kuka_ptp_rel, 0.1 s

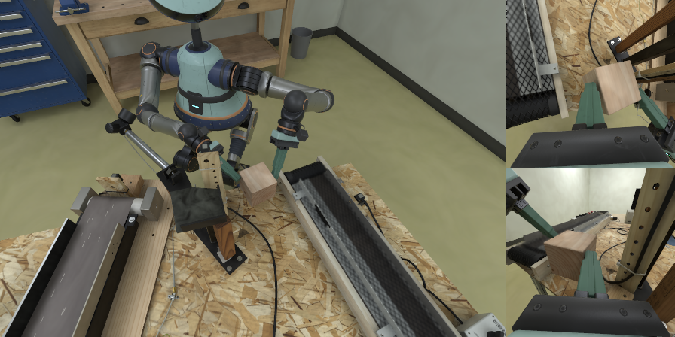R joints 70 -20 -65 64 -135 28 15, 478 355 896, 36 92 -16, 93 -37 -6, 0. L joints 138 95 -107 112 -93 86 60, 422 463 894, 59 0 -81, 55 -73 40, 0. Torso joints 116. Camera 851 547 1509, -56 -21 -80, -37 93 2

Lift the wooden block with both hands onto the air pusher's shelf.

R: PTP_REL {A1 0.05, A2 0.02, A3 -0.15, A4 0.06, A5 -0.14, A6 -0.06, A7 0.28}
R: GRIP(0.7)
L: PTP_REL {A1 -1.24, A2 0.09, A3 1.09, A4 0.13, A5 0.00, A6 -0.17, A7 0.01}
L: GRIP(0.5)
SET_torso({t1 3.7})
